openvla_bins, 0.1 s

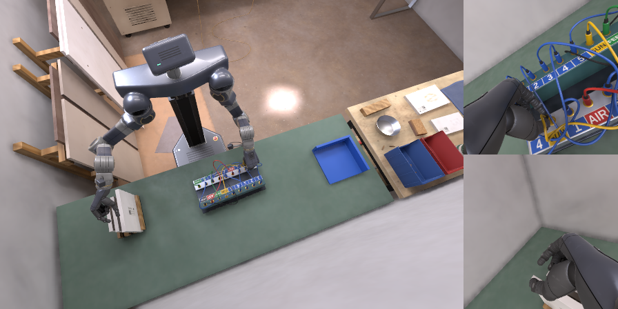R -515 270 910, 45 80 39, -80 56 -22, 15, tips 15 26 124, 15 67 126, 7 44 74, -10 40 66, -21 39 59. L 86 71 1235, -11 39 91, -40 -86 32, 1, tips 15 -35 125, 16 -59 126, 6 -44 70, -10 -41 63, -21 -39 57. Base. Camera 2131, 1 -35 -94

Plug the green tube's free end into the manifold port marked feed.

128 128 128 128 128 128 38 128 128 128 128 128 128 128 128 128 128 128 128 128 128 128 128 128 128 128 128 128 41 128 129 128 128 128 128 128 128 128 128 128 128 128 128 128 128 128 128
